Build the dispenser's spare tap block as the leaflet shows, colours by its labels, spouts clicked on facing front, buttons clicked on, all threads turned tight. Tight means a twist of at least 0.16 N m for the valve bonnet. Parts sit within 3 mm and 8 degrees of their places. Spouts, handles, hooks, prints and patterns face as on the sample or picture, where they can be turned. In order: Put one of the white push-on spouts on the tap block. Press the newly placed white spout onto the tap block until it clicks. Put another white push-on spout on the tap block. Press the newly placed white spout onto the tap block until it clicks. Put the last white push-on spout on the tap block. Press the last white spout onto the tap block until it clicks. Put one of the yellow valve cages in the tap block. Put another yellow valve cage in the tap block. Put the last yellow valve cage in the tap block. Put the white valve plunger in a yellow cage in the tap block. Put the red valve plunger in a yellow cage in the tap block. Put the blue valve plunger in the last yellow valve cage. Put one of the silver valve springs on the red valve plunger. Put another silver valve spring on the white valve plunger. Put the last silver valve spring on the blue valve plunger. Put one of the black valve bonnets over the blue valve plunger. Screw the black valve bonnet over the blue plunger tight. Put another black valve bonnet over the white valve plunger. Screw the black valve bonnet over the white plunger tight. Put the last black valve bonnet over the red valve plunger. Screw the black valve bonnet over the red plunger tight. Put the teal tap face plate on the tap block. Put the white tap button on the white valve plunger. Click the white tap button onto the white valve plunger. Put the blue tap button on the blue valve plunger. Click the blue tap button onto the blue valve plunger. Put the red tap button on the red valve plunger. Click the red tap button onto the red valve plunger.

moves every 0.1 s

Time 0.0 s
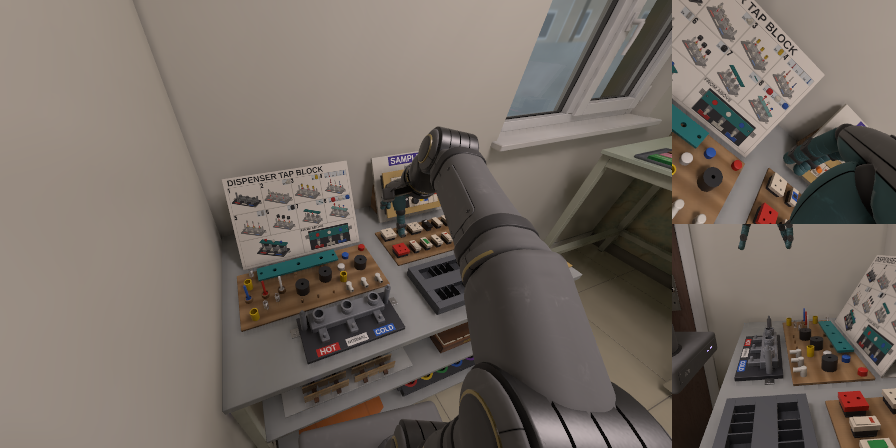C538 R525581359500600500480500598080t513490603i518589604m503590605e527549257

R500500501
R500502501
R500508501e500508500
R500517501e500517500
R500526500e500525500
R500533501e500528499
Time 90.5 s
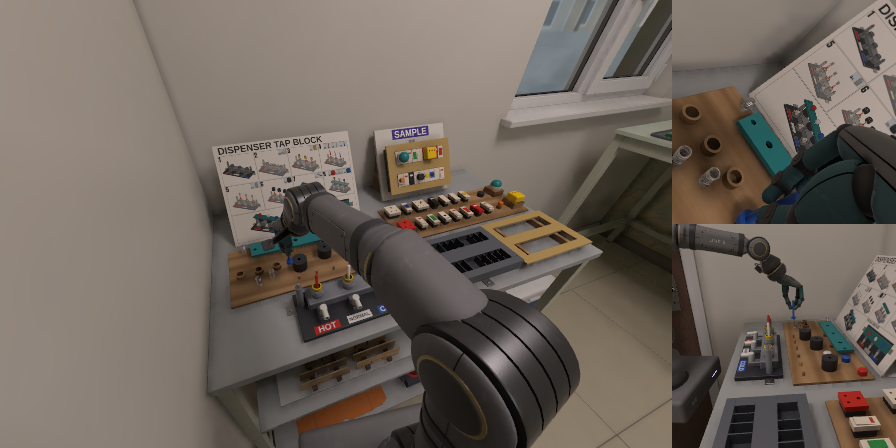C538 R468603357499600500447499585001t513532604i518546605m503545605e523549270

R572496497499509499500
R572497497499509500500
R572496496499509500500
R571497496500509500500
R571496496500509499500
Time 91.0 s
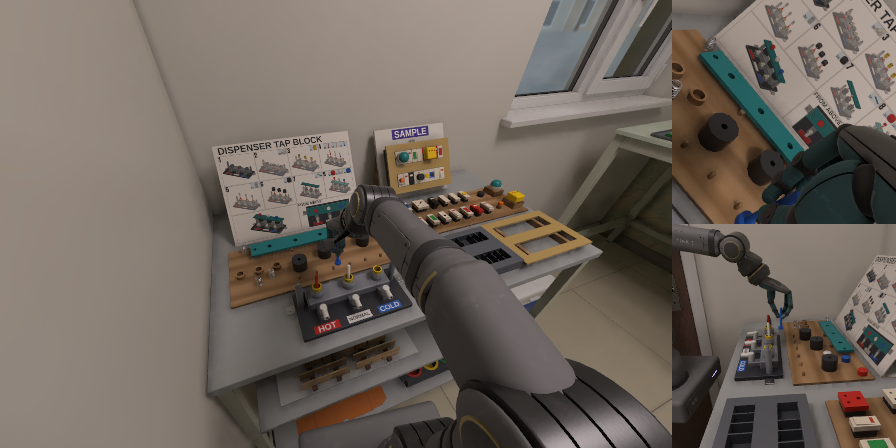C538 R498602355499600500458499591000t513532604i518546605m503545605e527549257

R568497497500509499500
R563498497499508499500
R547504498
R531509499
R515509500
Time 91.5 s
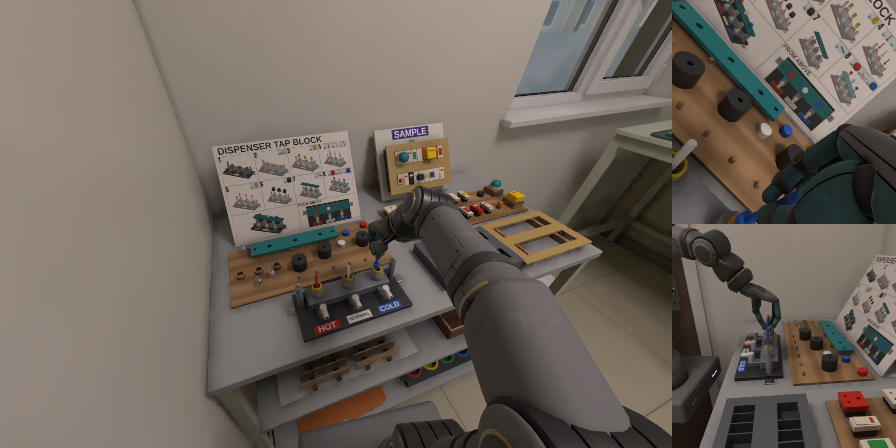C538 R519603354500600500466500594000t513532604i518546605m503545605e529549252

hold
hold
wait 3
R499501501
hold
hold
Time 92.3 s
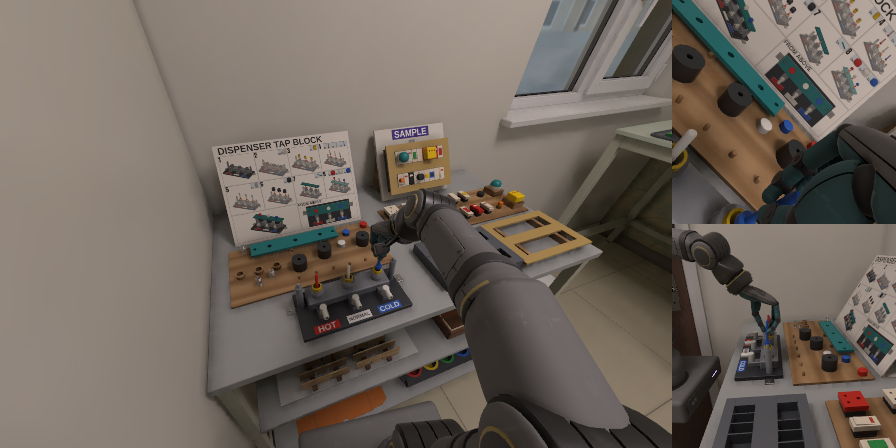C538 R519604354500600500466500594000t513532604i518546605m503545605e529549253

hold
R500501500503500502500
R501501500505501504500
R501501499505501504500
hold
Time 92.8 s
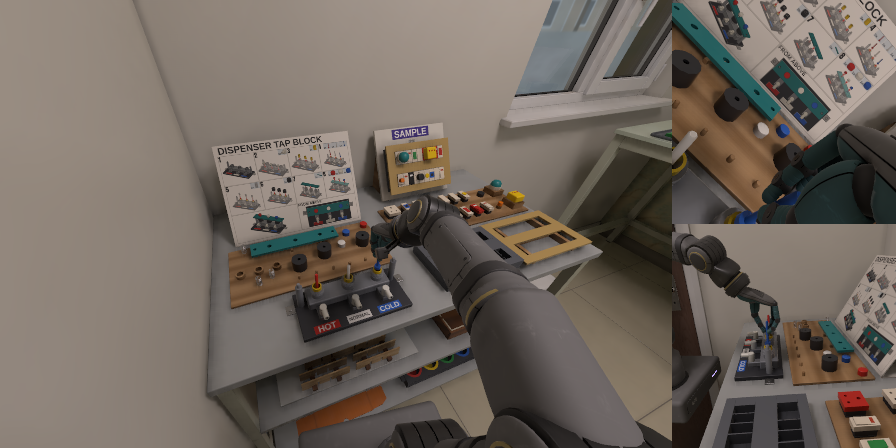C538 R519604354497600504467495594000t513532604i518546605m503545605e529550251

hold
hold
R500502501501500500500
R500504501
R500506501
R500505501
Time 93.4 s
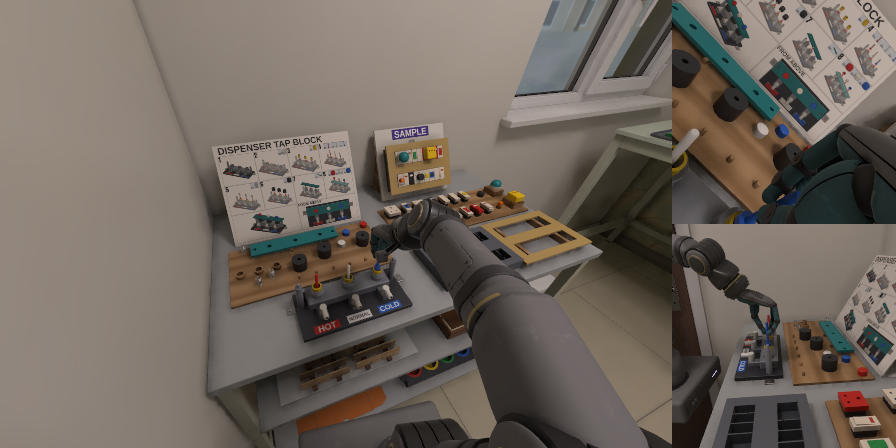C538 R519605354496600506467494594000t513532604i518546605m503545605e530550250

hold
hold
R500501500
hold
hold
hold
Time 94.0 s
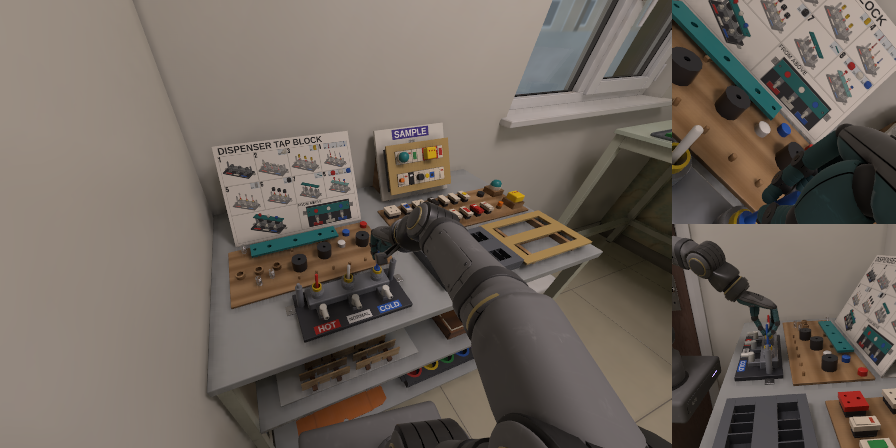C538 R519606354496600506467494594000t513532604i518546605m503545605e530550250

R501505501
R501510501
R501515501
R501516502
R500512501
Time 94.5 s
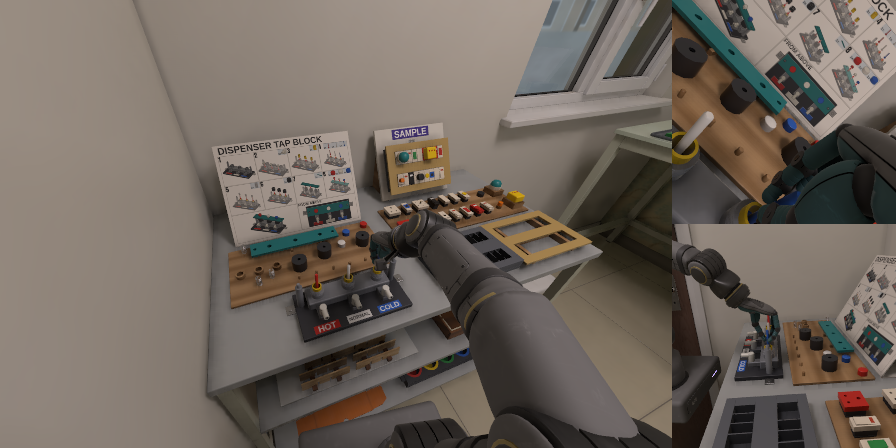C538 R519611354497600506467494594000t513532604i518546605m503545605e530550251

hold
hold
hold
hold
R501500501500498500500t499500500m500499500
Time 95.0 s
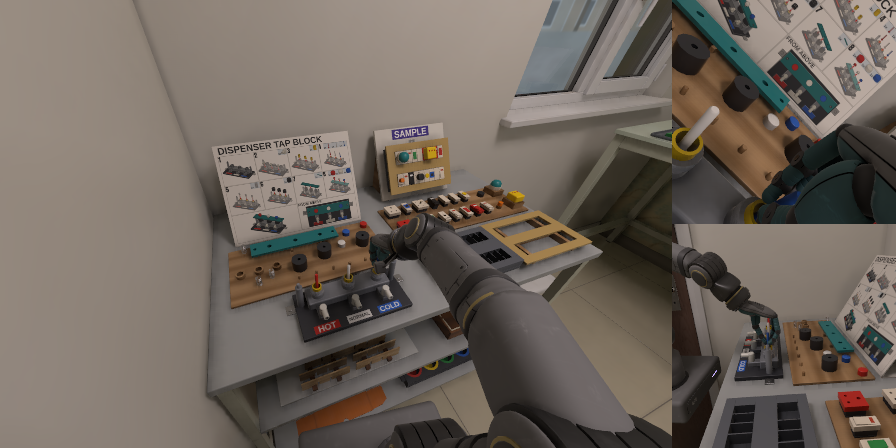C538 R519612354496600506467494594000t513532604i518546605m503545605e530550251

R501499501500496500500t499500500m500499500
R501498501500496500500t500499500i500501500m500501500
R500496501t500498500i500502500m500502500
R500491501t500497500i500503500m500503500
R500482501t500497500i500504500m500503500
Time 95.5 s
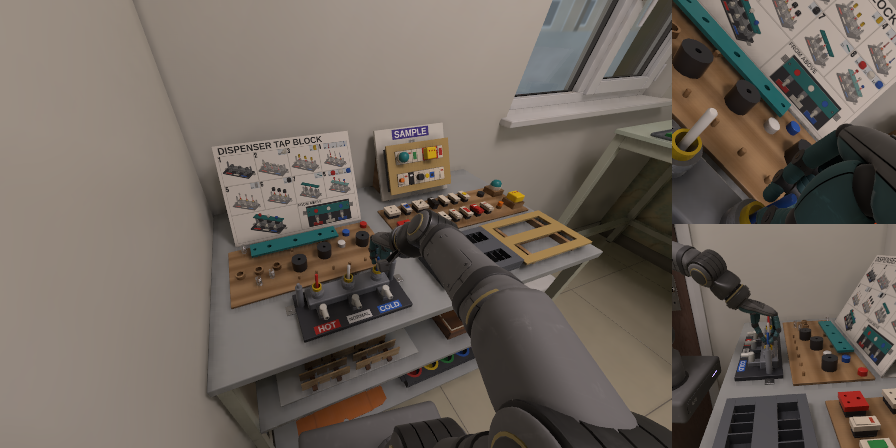C538 R519610354496600506463493593005t513530604i518548605m503547605e530550252

R500467501t500492500i500509500m500510500
R497455501t500491500i500510500m500511500
R484456502500498500500
R468467503500496500500
R453489505499493499500
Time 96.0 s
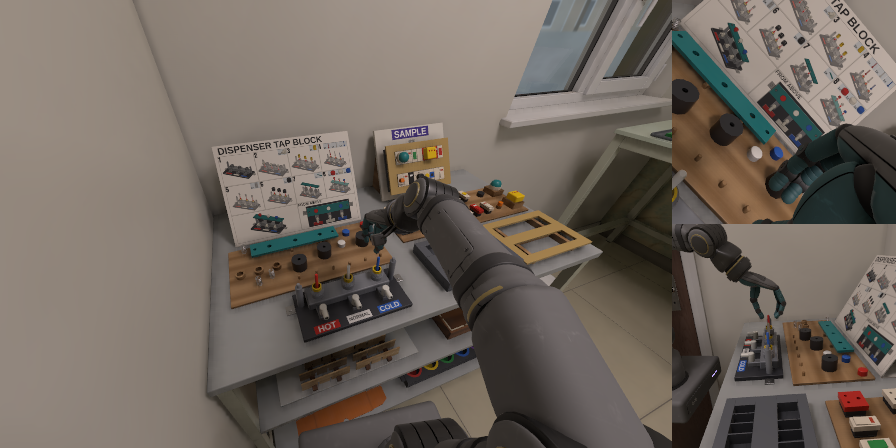C538 R513595354496600506461493592025t513521604i518558605m503559605e530550251

R444506505499490499500m501500500
R441518506499487499500
R439522506499486499500
R440523506499486499500
R439523506499486499500
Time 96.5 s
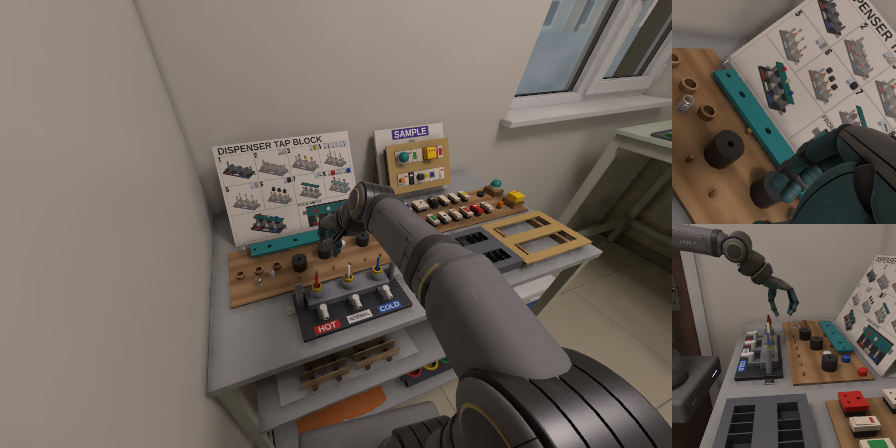C538 R489602357498600503445496583025t513520604i518559605m504559605e528549259

R440523505499486499500
R439523505499485499500
R440522506499486499500
R440522506499486499500
R444521505499487499500
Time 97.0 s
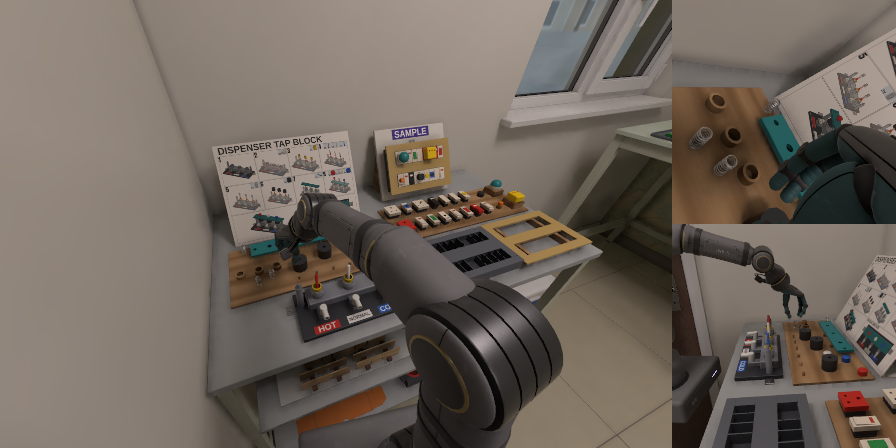C538 R463612359500600501429499570025t513520604i518559605m504559605e523549273

R451520504499489500500
R466519503499493500500
R480518502
R492513501
hold
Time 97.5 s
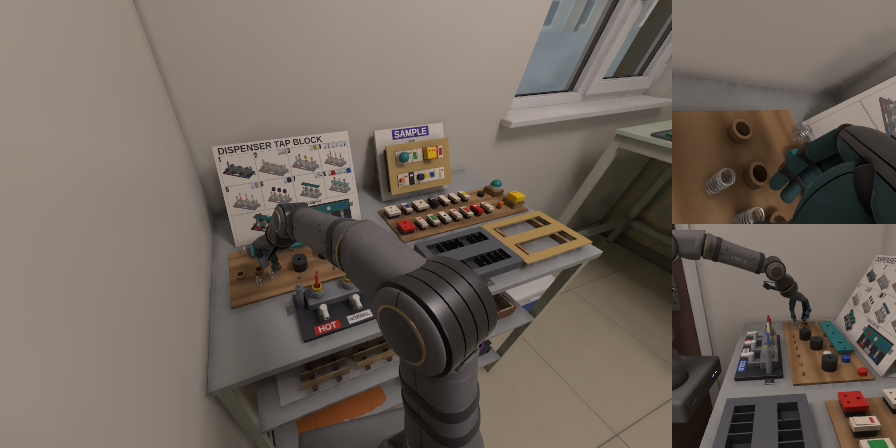C538 R451619359500600500423500564025t513520604i518559605m504559605e517552283

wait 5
R501499500
hold
hold
R502504500t500504500i500495500m500495500
R502509500
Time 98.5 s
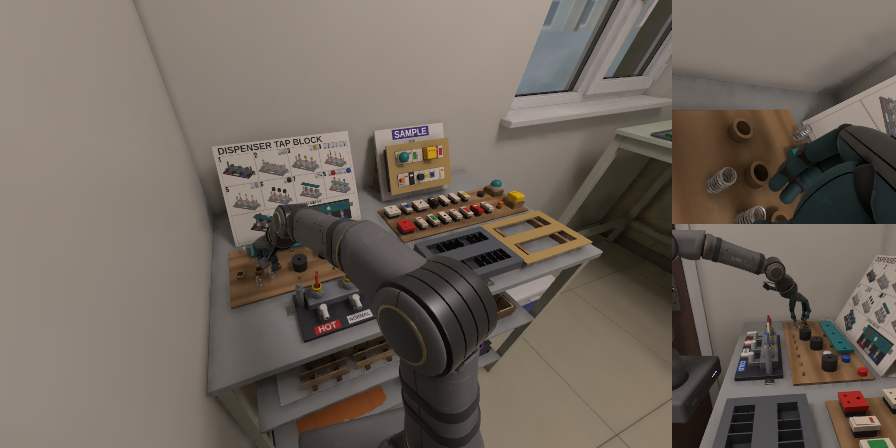C538 R452619359500600500423500564021t513522604i518556605m504556606e517552283

R502514500t500504500i500495500m500494500
R501514500t500504500i500495500m500494500
R501510500i500495500
Rt500503500
Rt499500500i500499500
